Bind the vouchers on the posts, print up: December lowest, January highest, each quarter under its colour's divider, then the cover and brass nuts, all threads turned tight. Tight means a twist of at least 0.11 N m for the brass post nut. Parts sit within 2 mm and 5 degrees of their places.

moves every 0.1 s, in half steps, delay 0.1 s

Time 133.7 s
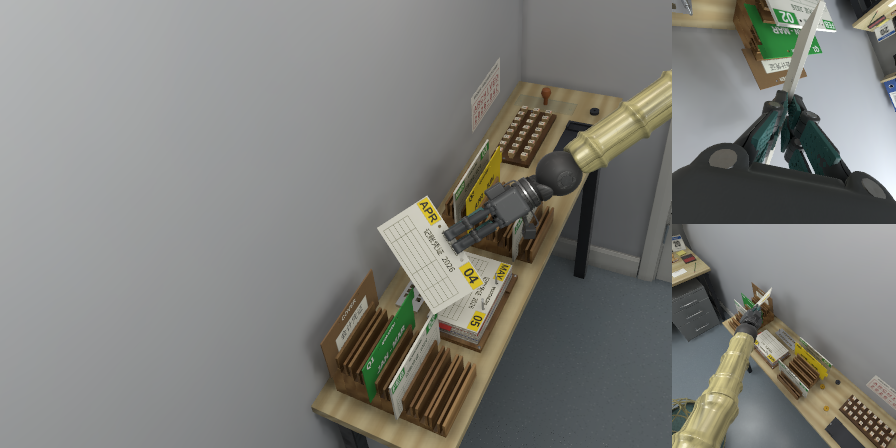C544 R520756491409533477494433426005e679688530

R552554529456554527500
R550560529456554527500
R547570526456554527500
R542584521458552527500e412560536
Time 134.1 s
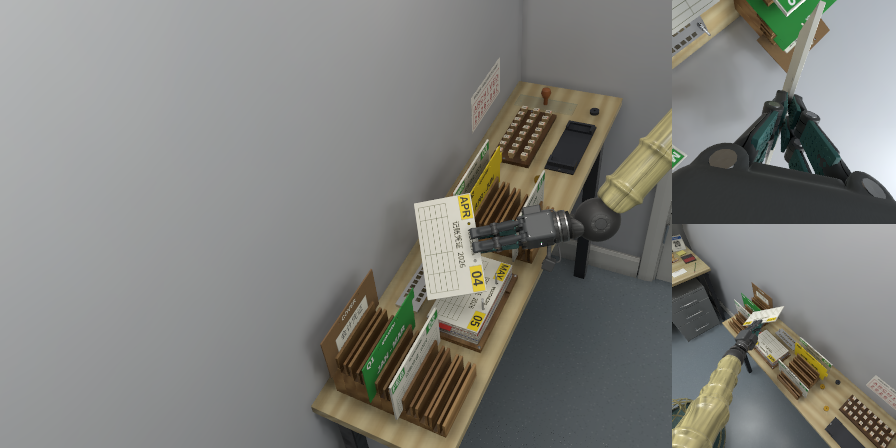C544 R532767497401510509487410457004e677687529

R532602511459548524500e362538498
R518612499465542523500e329530470
R504612484474534518500e336560481
R495604483482522511500e373584499
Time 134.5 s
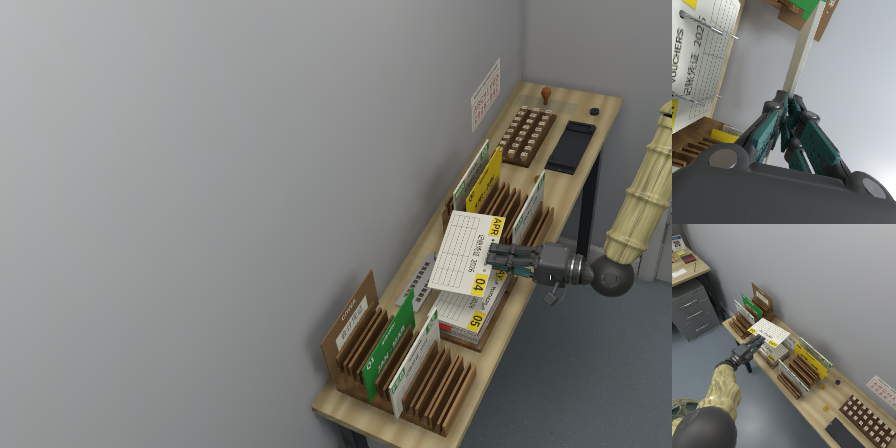C544 R540788501409501542495401491004e651697529

R495578489491512505500
R495546491496504501500
R495518491
hold
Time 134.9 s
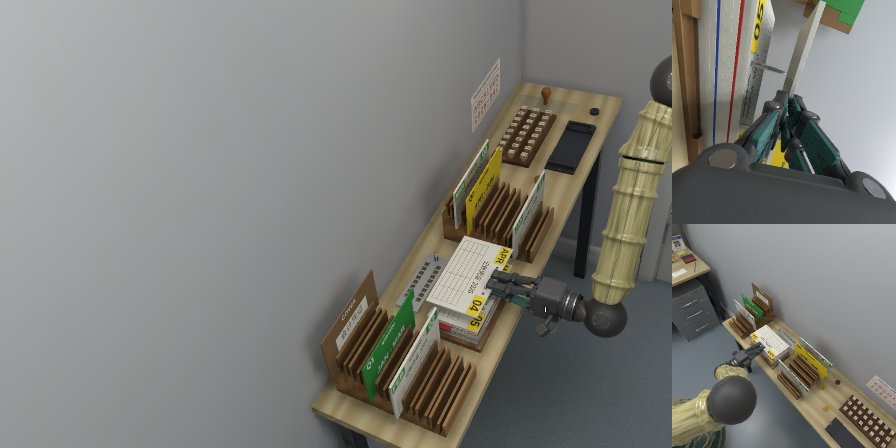C544 R539805498415500552499400500005e632710529

hold
hold
R499500498499500498500
R501504502497500497500
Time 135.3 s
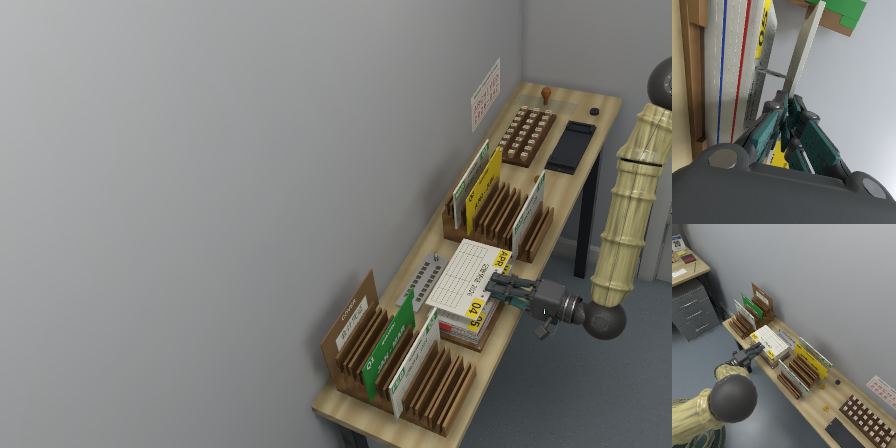C544 R539806498414501552499400500005e631711529

R501510502
R500516500
R499520498497498497500
R499520498496500493500
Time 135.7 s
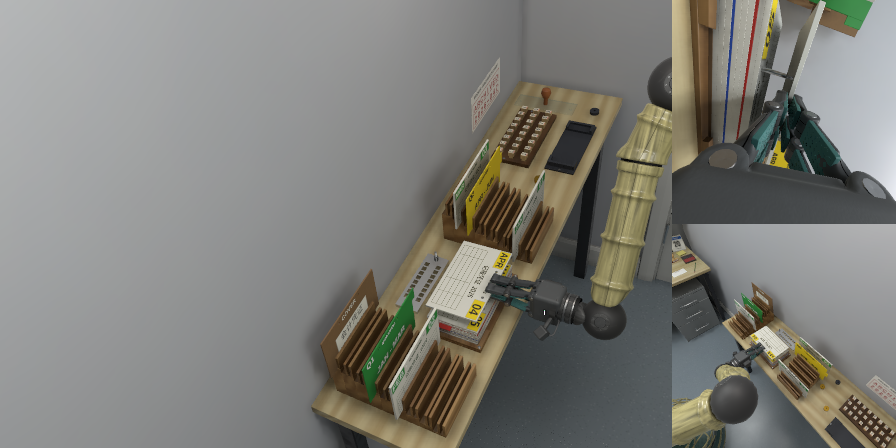C544 R539808498414503552498400502005e631712530

R502512499
hold
hold
hold
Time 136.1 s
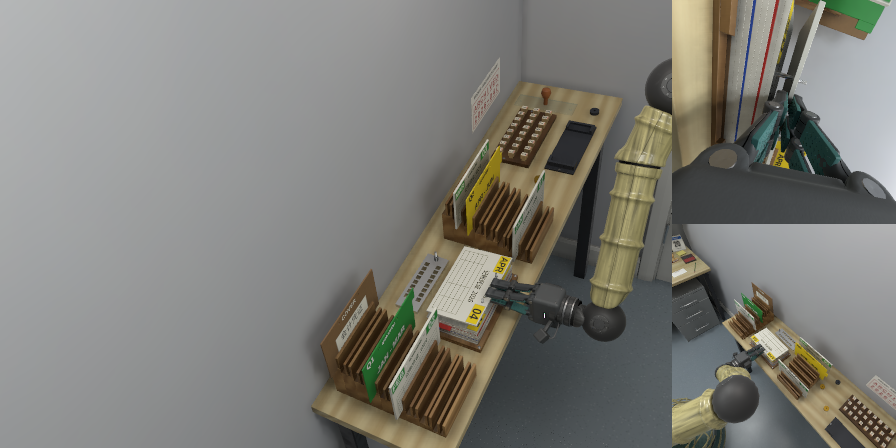C544 R539811498415507552494400503005e631713530

R499500498500500500510
R499500498500500500509
hold
hold
R516498491502498499500
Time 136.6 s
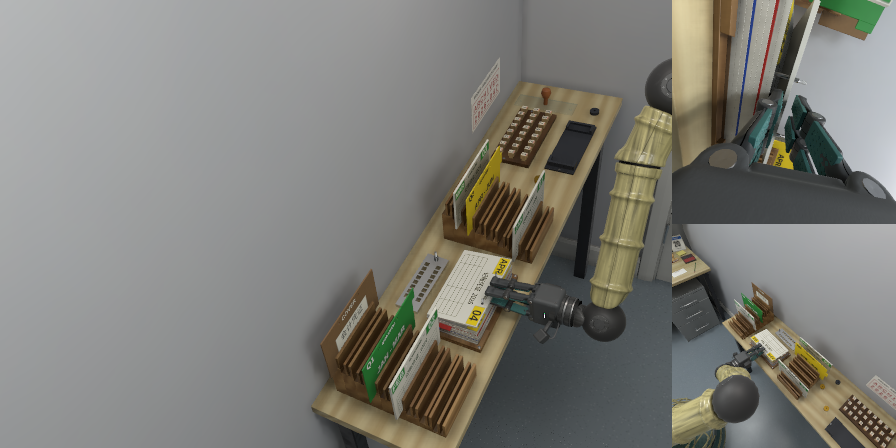C544 R539811498415507552494400504015e631713530

R543496477504496499500
R558486479510486493500
R550474500525470485500e581440506
R539464520534458480500e618424504
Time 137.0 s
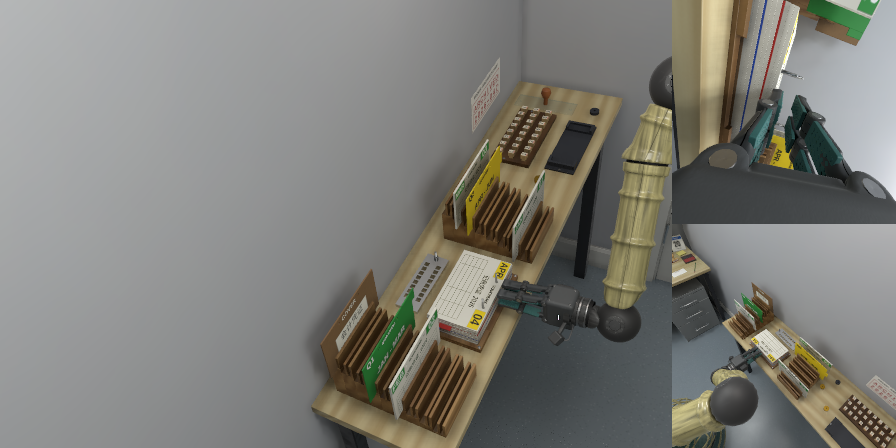C544 R546810495412507547492400499015e634710530

R522462533536454479500
R507460540535454477500
R499458548538452474500
R499456554542448473500e619434472
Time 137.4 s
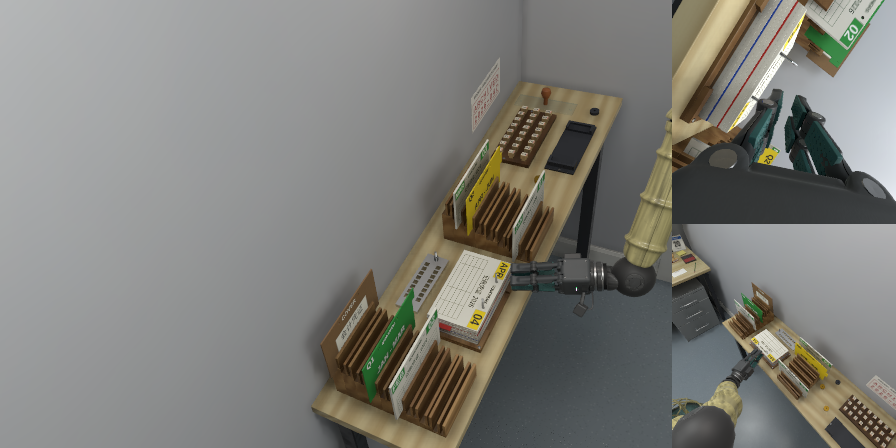C544 R551802501402512519483406469015e659693529

R501462554537452477500e603460483
R499470546531462478500e587486498
R495474539528466482500e581510514
R495474535525468485500e574526526
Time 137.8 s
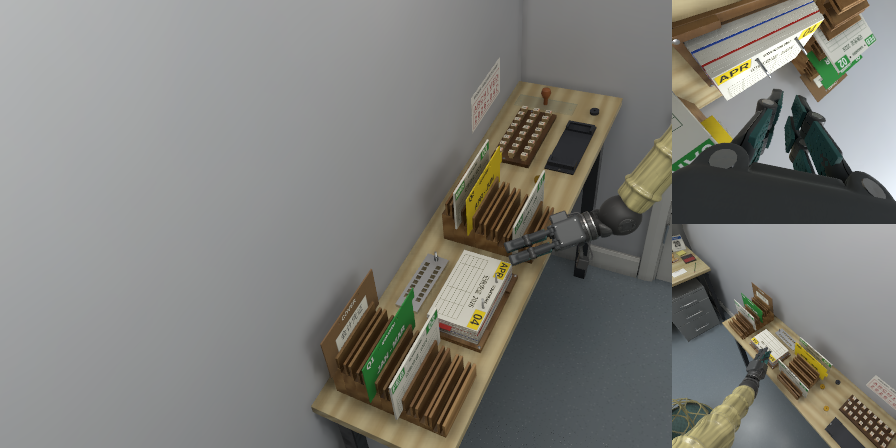C544 R551794512404527490484423439015e682684526

R497478532521474486500e548516515
R496482528519478488500e503480482
R495482524520478490500e457444446
R494482523519476488500e433430426
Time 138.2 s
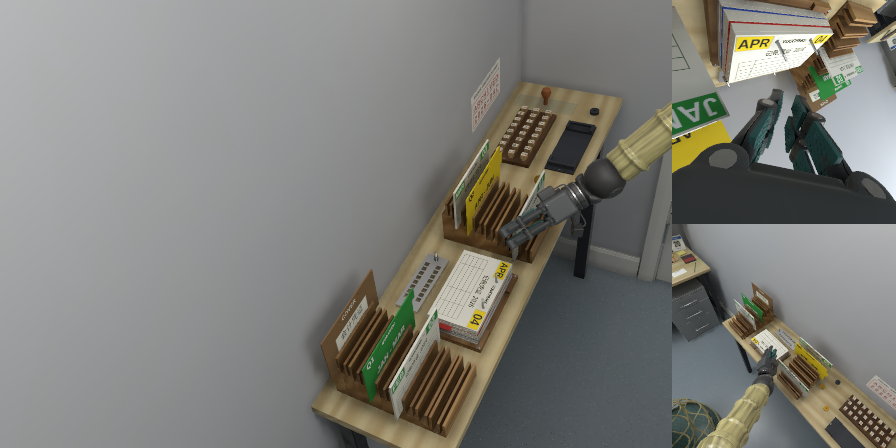C544 R550789520411539477491435424015e691685528

R494480529523472485500e417430416
R494478537527468484500
R493474542528464482500
R493468548533458478500
